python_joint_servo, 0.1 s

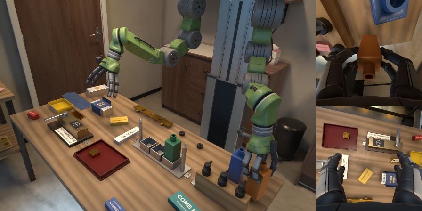R joints 8 -2 52 73 38 -115 111, 618 -271 1061, 47 -7 -88, 13 -98 14, 126, tips 18 -74 147, 18 74 147, -18 74 147, -18 -74 147. L joints 27 -4 45 67 35 -125 1, 474 446 944, 5 20 -98, -98 22 0, 44, tips 18 30 146, 18 -30 146, -18 -30 146, -18 30 146. Torso joints 814. Base. Camera 1131 599 1496, -63 -62 -47, -71 71 3
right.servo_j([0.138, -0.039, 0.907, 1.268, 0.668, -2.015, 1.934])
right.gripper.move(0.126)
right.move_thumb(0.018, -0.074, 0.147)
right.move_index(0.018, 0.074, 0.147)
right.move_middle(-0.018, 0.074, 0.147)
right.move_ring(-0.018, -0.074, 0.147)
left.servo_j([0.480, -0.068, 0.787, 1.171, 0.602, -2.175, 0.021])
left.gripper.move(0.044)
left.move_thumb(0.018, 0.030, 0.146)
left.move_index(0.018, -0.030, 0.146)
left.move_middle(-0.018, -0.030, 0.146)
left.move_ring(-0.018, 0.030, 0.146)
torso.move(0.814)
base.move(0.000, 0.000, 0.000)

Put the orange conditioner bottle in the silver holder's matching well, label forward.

left.servo_j([0.446, -0.105, 0.941, 1.160, 0.716, -2.363, 0.157])
left.gripper.move(0.029)
left.move_thumb(0.018, 0.012, 0.142)
left.move_index(0.018, -0.005, 0.139)
left.move_middle(-0.018, -0.005, 0.139)
left.move_ring(-0.018, 0.005, 0.138)
